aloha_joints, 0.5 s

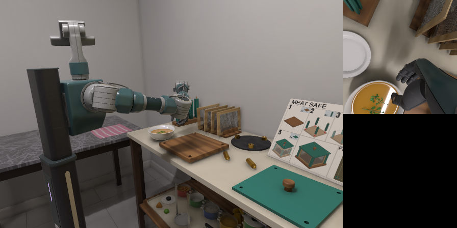R joints 74 23 -64 67 71 -102 68, 601 -65 104, -55 32 -77, 67 -37 -64, 31, tips 15 24 124, 21 68 125, 4 71 125, -12 74 122, -28 75 109. Torso joints 643. Base. Camera -413 -911 476, 73 64 -24, 64 -76 -5
[1.290, 0.400, -1.110, 1.175, 1.236, -1.784, 1.194, 0.32, 0.015, 0.024, 0.124, 0.021, 0.068, 0.125, 0.004, 0.071, 0.125, -0.012, 0.074, 0.122, -0.028, 0.075, 0.109, 0.643, 0.000, 0.000, 0.000]

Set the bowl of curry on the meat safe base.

[1.283, 0.360, -1.102, 1.013, 1.258, -1.776, 1.119, 0.38, 0.015, 0.021, 0.124, 0.021, 0.072, 0.126, 0.004, 0.073, 0.125, -0.012, 0.074, 0.122, -0.028, 0.075, 0.109, 0.643, 0.000, 0.000, -0.001]
